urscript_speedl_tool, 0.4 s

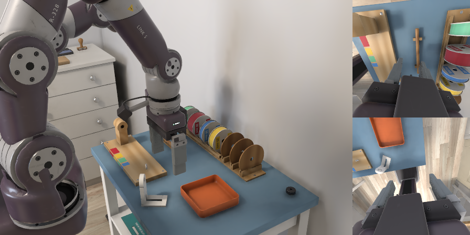R -39 439 696, 0 100 1, 49 1 -87, 94. L -80 570 1149, -1 100 0, 97 1 25, 46. Base. Camera 681, -2 44 90, 100 5 0

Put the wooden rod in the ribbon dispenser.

speedl(in_tool([-0.006, 0.010, -0.001, 0.00, 0.00, 0.00]), a=5) # right
rq_move(0) # right
speedl(in_tool([-0.010, 0.050, 0.047, 0.00, -0.01, -0.51]), a=5) # left
rq_move(132) # left
set_base([0.000, 0.000, 0.000])
